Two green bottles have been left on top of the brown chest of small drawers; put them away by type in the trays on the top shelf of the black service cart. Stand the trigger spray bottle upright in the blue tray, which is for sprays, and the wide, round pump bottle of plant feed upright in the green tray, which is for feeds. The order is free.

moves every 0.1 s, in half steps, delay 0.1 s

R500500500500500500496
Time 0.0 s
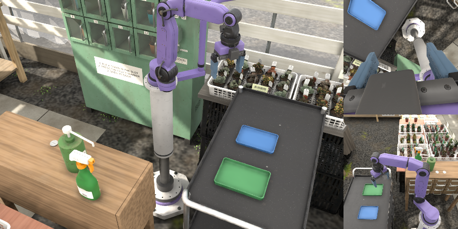C542 R555683511500600500406500466094e501635550

R490502498500498500500
R473504492500496500500
R452508483500494500500
R431510475500492500500
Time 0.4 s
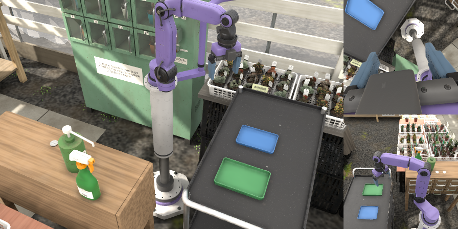C542 R551683510500600500407500464090e499635551

R414512471500490500500
R405514471500488500500
R402514470500488500500
R402514468500488500500
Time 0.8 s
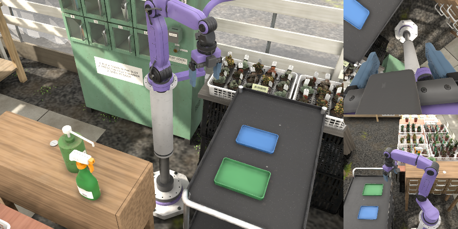C542 R532686503501600500410501456090e489635554

R402516468499488503500
R402516468499486503500
R404514467500486500500
R404514467500488500500
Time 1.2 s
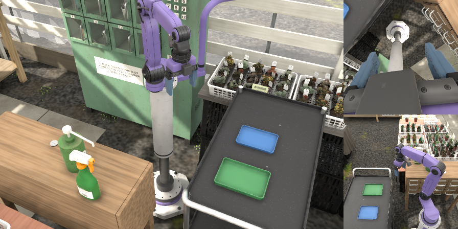C542 R510690496500600500415500447090e482635557

R402514468501488502500
R402514468499488503500
R404514467498488501500
R404516469500486500500
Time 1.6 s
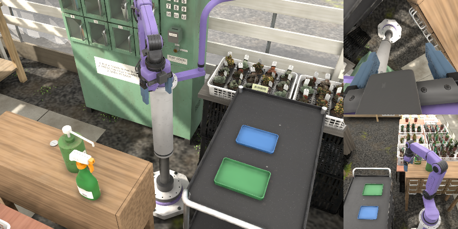C542 R488693489500600500420500440090e477635556

R402516468500486500500
R402514468498488501500
R402514468499488503500
R404514467501488502500e478506459
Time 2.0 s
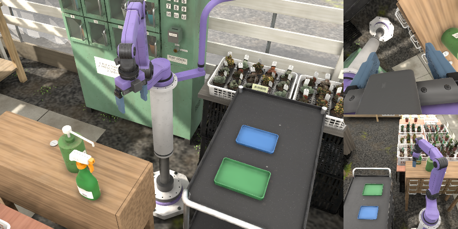C542 R466696481501600500427500432090e472635550

R404514469500488500500e481508454
R404516469498486501500e476510454
R404516467498486501500e466514451
R404514467500488500500e462520447
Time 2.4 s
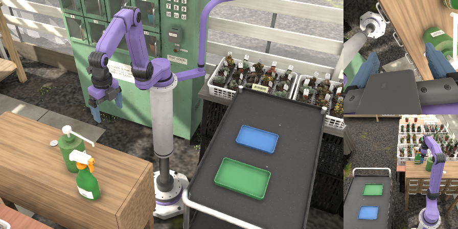C542 R444700474501600500434500425090e466637539

R402514468501488502500
R404516467499488503500
R409514469498488501500e451534451
R417512472500490500500
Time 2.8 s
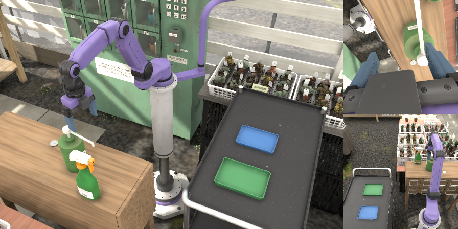C542 R422703467500600500441500419090e456643528

R438510476499492503500
R457508486499494503500
R475504493e491514484
R490500498
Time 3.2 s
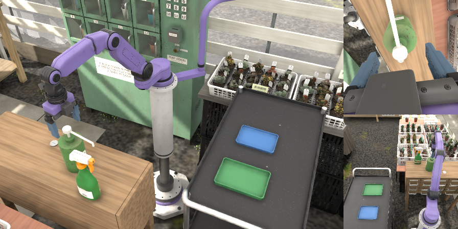C542 R409705463500600500446500416090e447650520

hold
R500500500500500500500
hold
R501512502
R501528508
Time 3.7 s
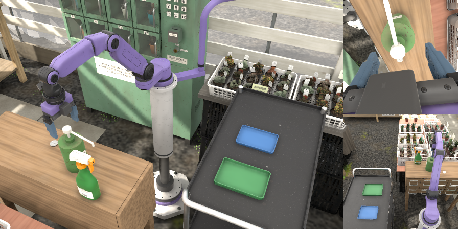C542 R409705463500600500446500416090e447651519

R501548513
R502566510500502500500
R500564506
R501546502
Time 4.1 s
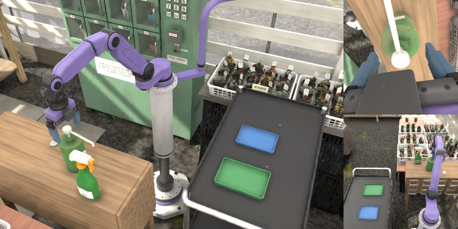C542 R409715465500600500445500416090e447650520

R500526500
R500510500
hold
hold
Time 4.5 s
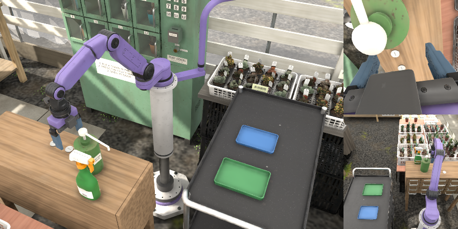C542 R409722465500600500445500416090e447650519

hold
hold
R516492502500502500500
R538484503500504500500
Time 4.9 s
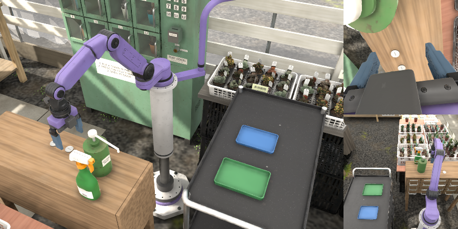C542 R409722465500600500445500416090e447650519

R563478500500506500500
R578476495500508500500
R581490481
R570510470
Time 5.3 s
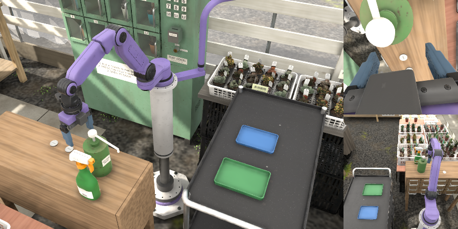C542 R422718465500600500442500419090e455646522

R548522475
R524524485
R508516494
hold
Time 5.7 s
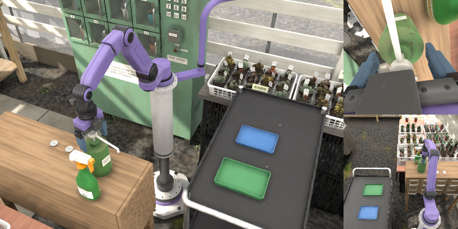C542 R433721460500600500441500419090e460646519

hold
hold
R500500500
R500500500500502500460
R500500500500502500460
